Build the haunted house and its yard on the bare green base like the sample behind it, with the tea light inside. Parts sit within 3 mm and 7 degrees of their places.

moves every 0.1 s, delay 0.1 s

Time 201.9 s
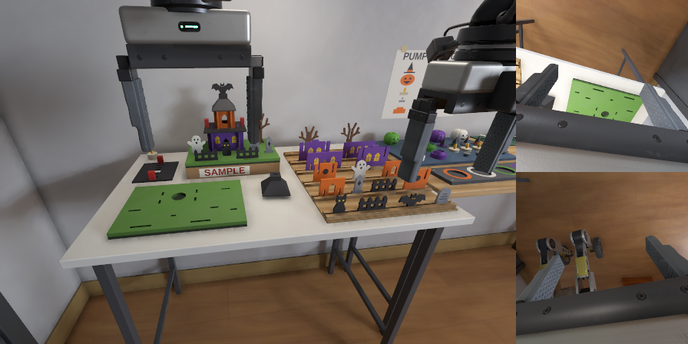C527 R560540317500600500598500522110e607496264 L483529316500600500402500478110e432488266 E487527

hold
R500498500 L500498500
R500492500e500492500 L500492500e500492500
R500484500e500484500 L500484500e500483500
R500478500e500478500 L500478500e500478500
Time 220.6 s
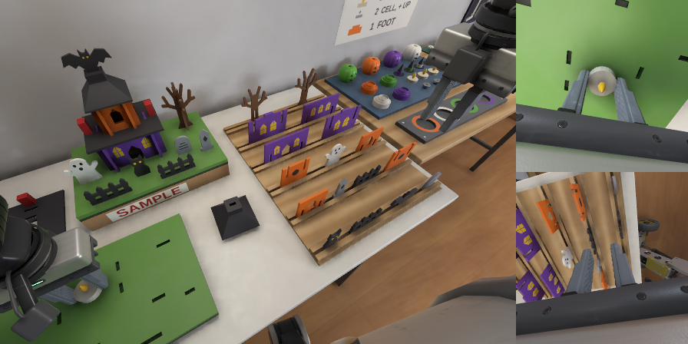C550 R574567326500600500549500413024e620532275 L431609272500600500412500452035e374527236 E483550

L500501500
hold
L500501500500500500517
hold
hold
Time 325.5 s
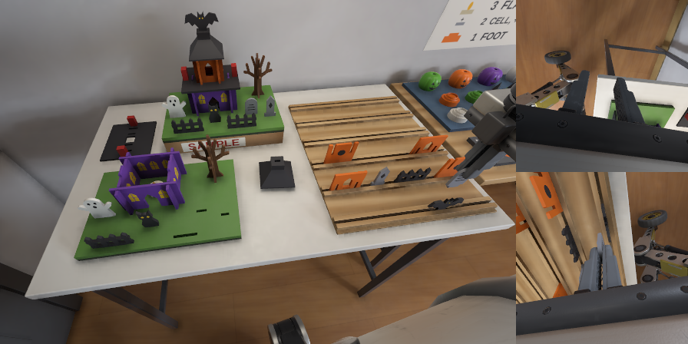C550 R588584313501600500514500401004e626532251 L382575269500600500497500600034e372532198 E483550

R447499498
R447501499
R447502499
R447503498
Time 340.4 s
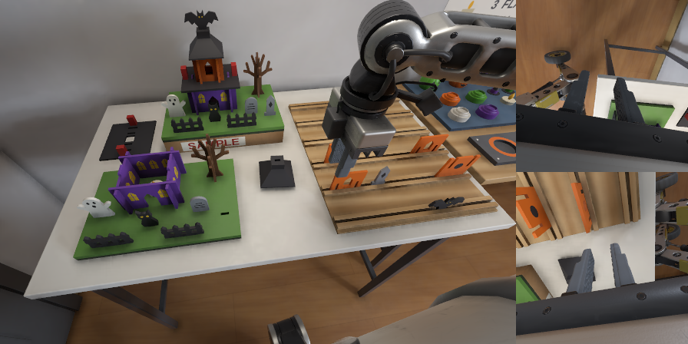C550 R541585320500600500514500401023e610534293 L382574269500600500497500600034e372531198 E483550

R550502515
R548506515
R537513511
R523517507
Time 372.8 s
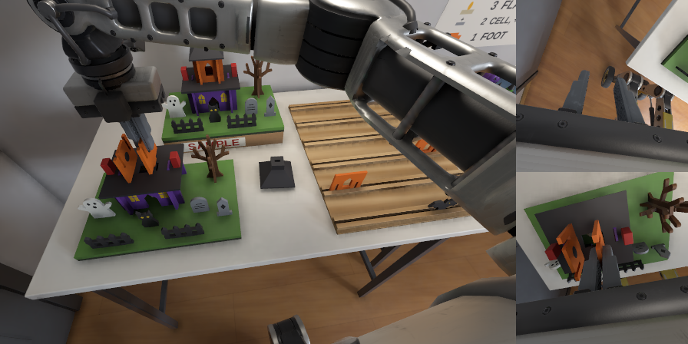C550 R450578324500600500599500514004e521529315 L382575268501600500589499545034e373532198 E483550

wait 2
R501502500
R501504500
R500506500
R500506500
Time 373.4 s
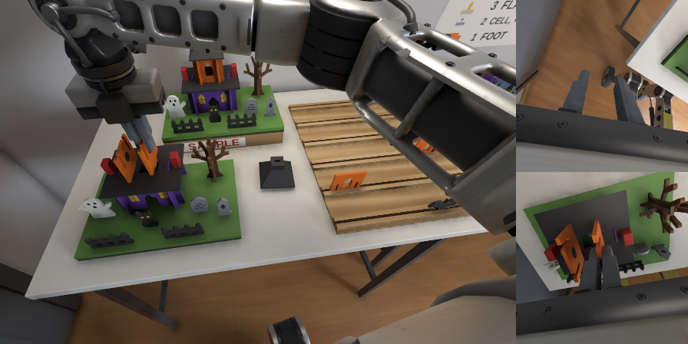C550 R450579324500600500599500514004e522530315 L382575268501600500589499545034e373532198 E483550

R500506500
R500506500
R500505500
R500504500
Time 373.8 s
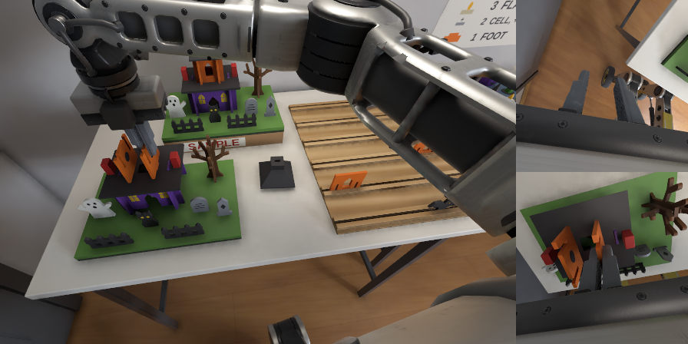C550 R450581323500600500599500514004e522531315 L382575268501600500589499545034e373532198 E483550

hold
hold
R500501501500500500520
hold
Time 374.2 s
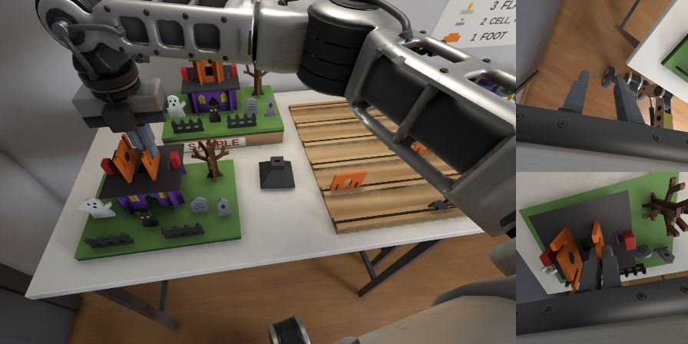C550 R450582323500600500599500514006e522532315 L382575268501600500589499545034e373532198 E483550

hold
hold
hold
hold
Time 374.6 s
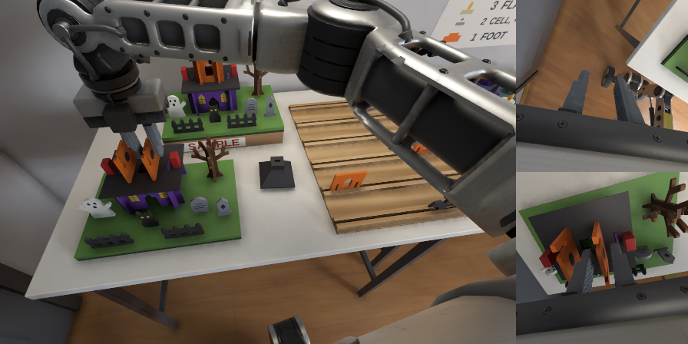C550 R450582324500600500599500514024e522532315 L382575268501600500589499545034e373532198 E483550

hold
R501486500
R504473500
R513468500500502500500
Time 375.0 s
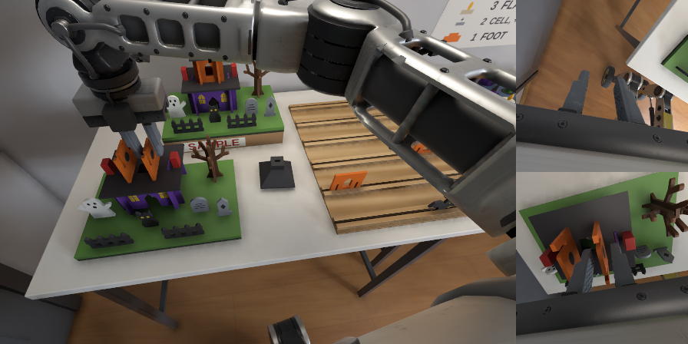C550 R450578324500600500599500514024e522529315 L382575268501600500589499545034e373532198 E483550

R523473500500506500500
R531481500500512500500
R535489500500516500500
R537496500500518500500
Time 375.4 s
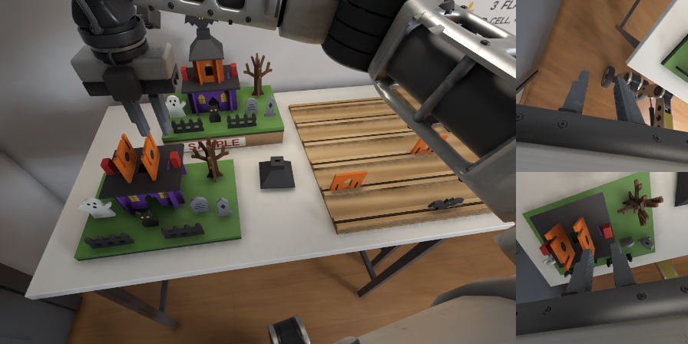C550 R461568324500600501600500501024e534525319 L382575268501600500589499545034e373532198 E483550

R537500500499518500500
R537503500499518499500
R537504501500518499500
R537506501500518500500
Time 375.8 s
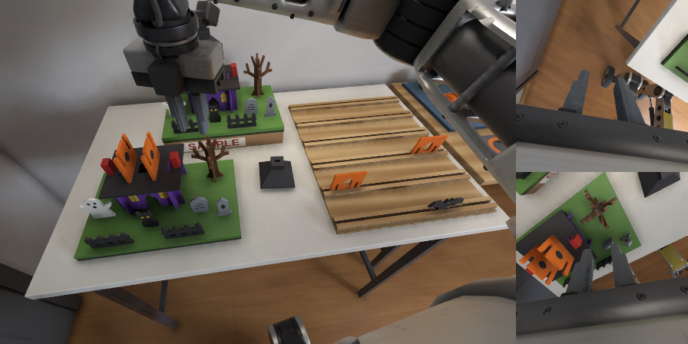C550 R475568324500600500597500477024e546526321 L382575268501600500589499545034e373532198 E483550

R537507501499519500500
R537508500499519500500e537501496
R536509500500518499500e535502495
R536509501500518499500e536504493
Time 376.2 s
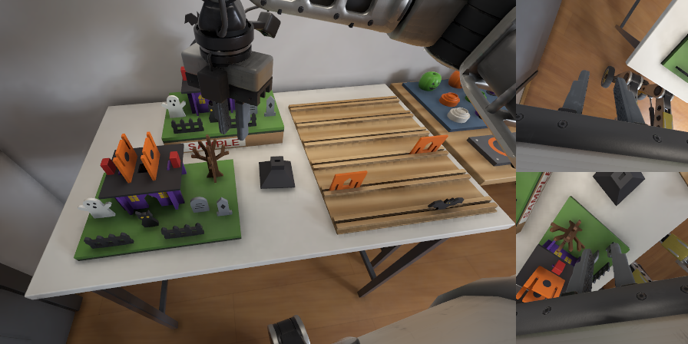C550 R493571324500600500586500448024e566527320 L382574268501600500589499545034e373531198 E483550

R536509501500518500500
R537511500499518500500
R536510500500518500500
R536509501500518500500
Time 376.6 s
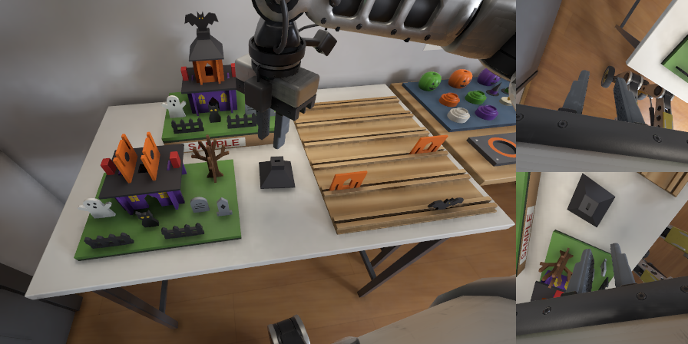C550 R507575324500600500571500429024e578530316 L382575268501600500589499545034e373532198 E483550

R536509501500518499500
R537510500500518499500
R536510500500518500500
R536511501499518500500
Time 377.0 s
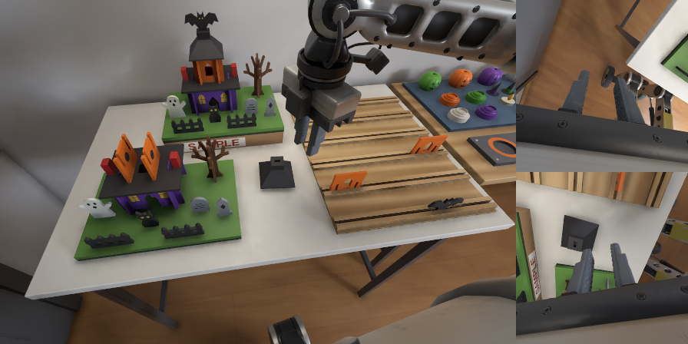C550 R523579324500600501549500413024e593532309 L382575268501600500589499545034e373532198 E483550

R536512501499518500500
R536515500500518500500
R535519500500516500500
R528522501500510499500
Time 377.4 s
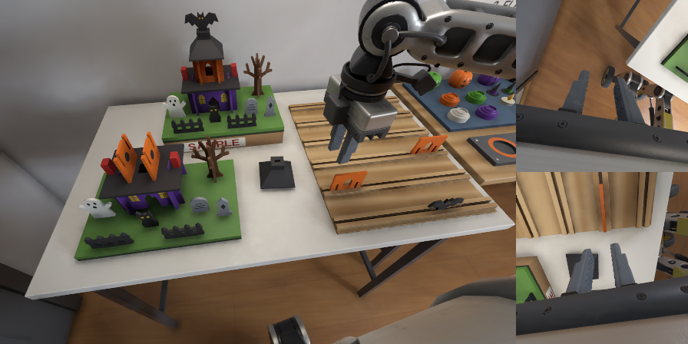C550 R539585324500600500523500403024e606534298 L382575268501600500589499545034e373532198 E483550

R518522501500504499500
R508514500500501500500
R503505500
hold
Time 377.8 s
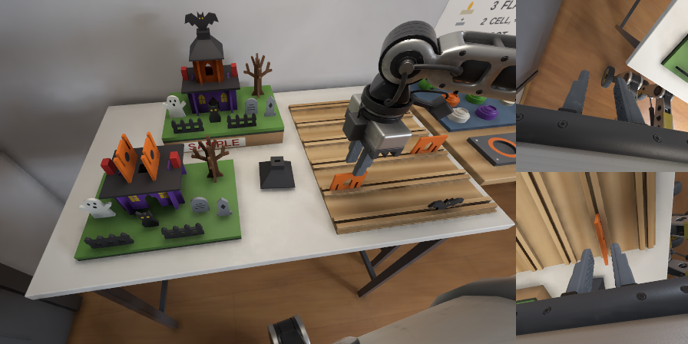C550 R547593324500600500514500401024e611536291 L382575268501600500589499545034e373532198 E483550

hold
R499509500
R499517500
R500520500
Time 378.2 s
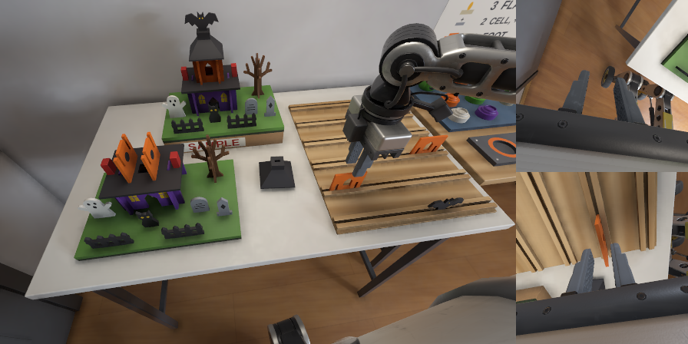C550 R547595324500600500514500401024e611536291 L382575268501600500589499545034e373532198 E483550

R500518500
R500511500
hold
hold
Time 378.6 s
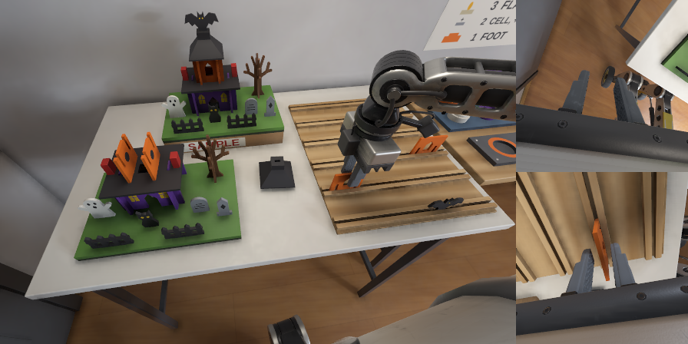C550 R547602324500600500514500401024e611538292 L382575268501600500589499545034e373532198 E483550

R500500500500500500476
hold
hold
hold
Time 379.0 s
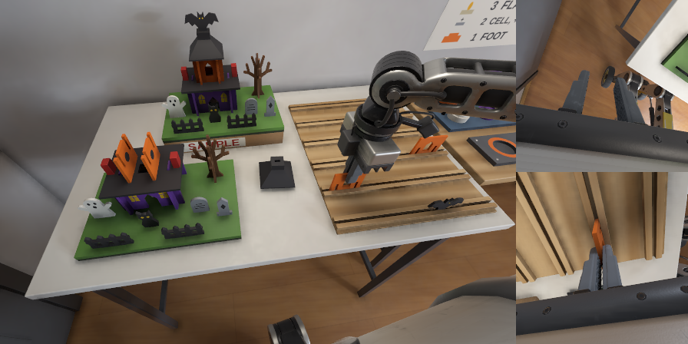C550 R547602324500600500514500401004e611538292 L382575268501600500589499545034e373532198 E483550

hold
hold
R500490500
R499479500
R495466500e499489503
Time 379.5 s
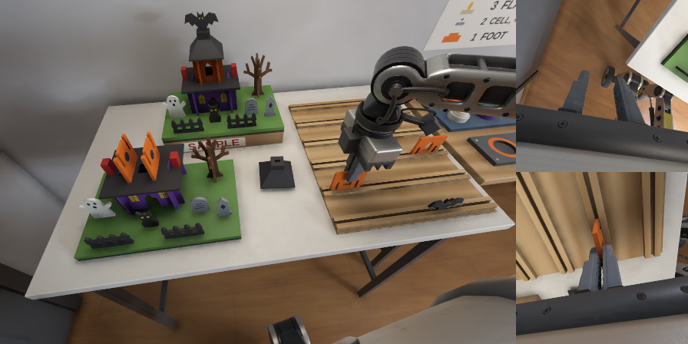C550 R547599324500600500514500401005e611538292 L382575268501600500589499545034e373532198 E483550

R490457500e494486509
R481454500
R473458500
R464463501
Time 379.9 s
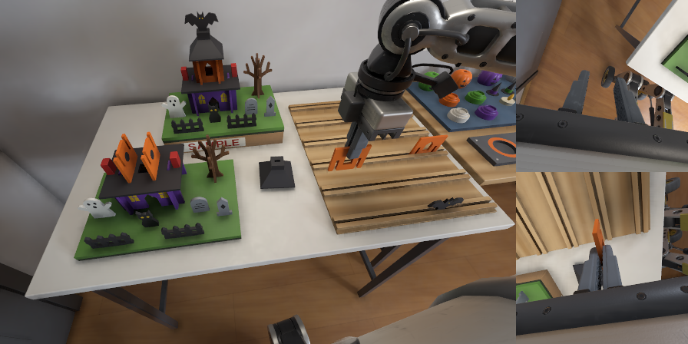C550 R541581325500600500514500401005e608533295 L382575268501600500589500545034e373532198 E483550

R458468502
R453474502
R451479502
R449483502
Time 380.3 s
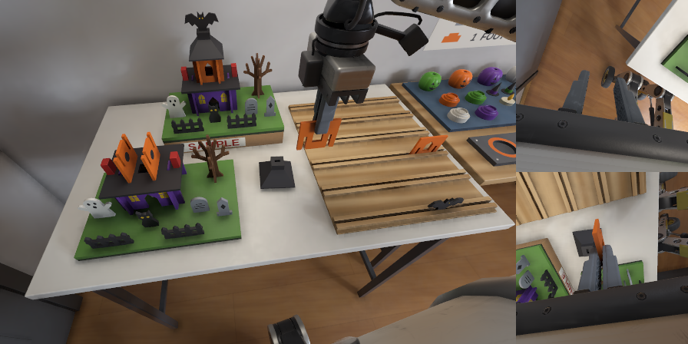C550 R520567325500600500514500401005e589527311 L382575268500600500589500545034e373532198 E483550

R448486501
R447489501e449488517
R447492502e451487512
R446493502e448491509
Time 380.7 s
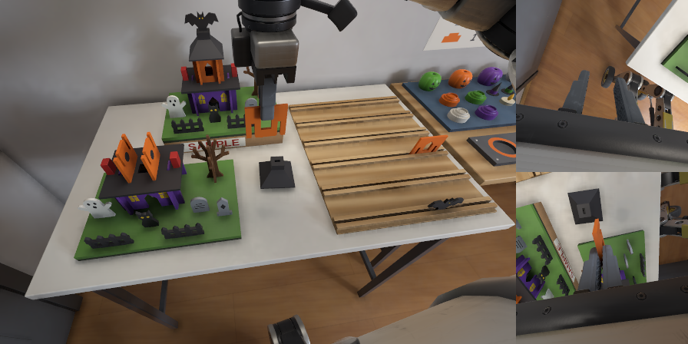C550 R500562326501600499514499401005e572523318 L382575268500600500589500545034e373532198 E483550

R446493502e448493505
R446494502
R447495502
R447495502
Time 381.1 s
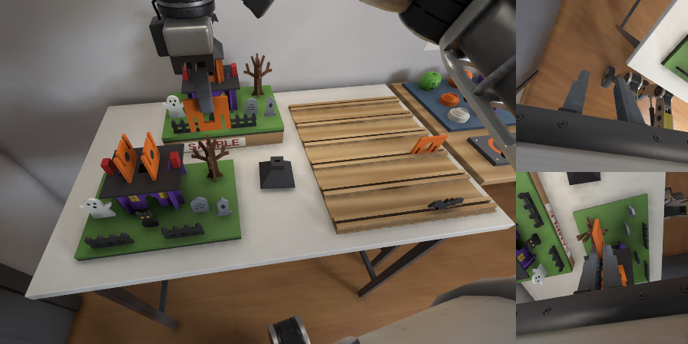C550 R474559327501600499514499401005e543519320 L382575268500600500589500545034e373532198 E483550

R446495503
R446498503
R449504502
R461512502
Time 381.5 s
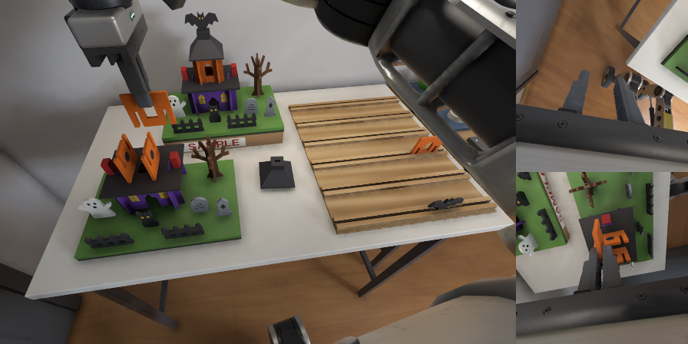C550 R451558328501600499514499401005e519517312 L382575268500600500589500545034e373532198 E483550

R475516502
R489512502
hold
hold
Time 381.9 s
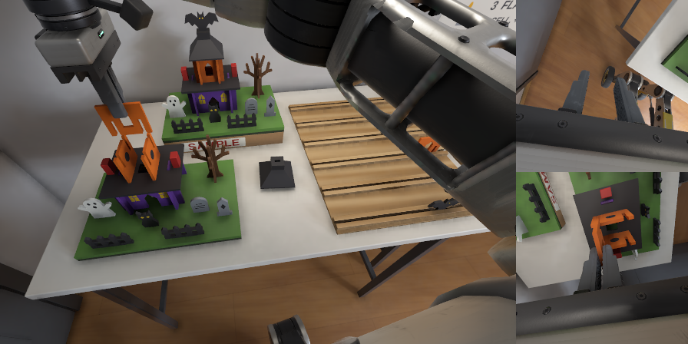C550 R444563328500600500514500401005e512520309 L382575268500600500589500545034e373532198 E483550

hold
R500503501
R500506501
R500509500
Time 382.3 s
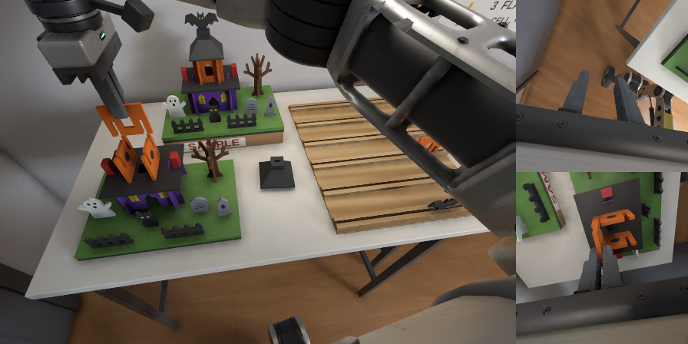C550 R444564328500600500514500401005e513520309 L382575268501600500589499545034e373532198 E483550

R500511500
R500512500
R500512500
R500512500
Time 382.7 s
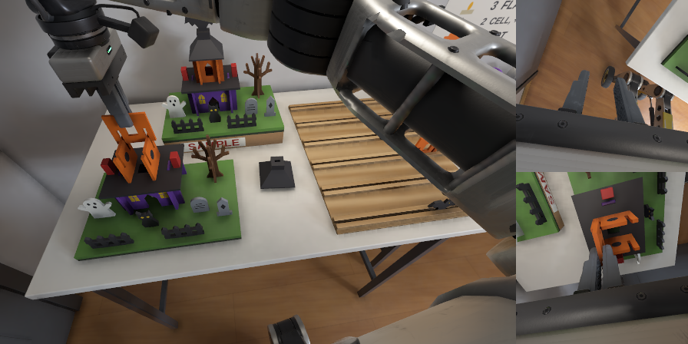C550 R444569328500600500514500401005e513522310 L382575268501600500589499545034e373532198 E483550

R500513500
R500513500
R500512500
R500512500
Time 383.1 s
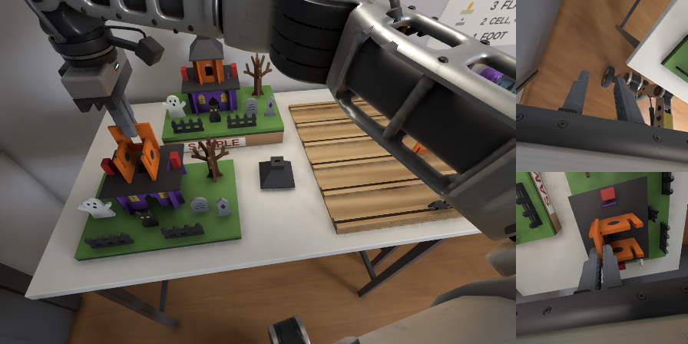C550 R444575328500600500514500401005e514526311 L382575268501600500589499545034e373532198 E483550

R500513500
R500513500
R500511501
R500507501
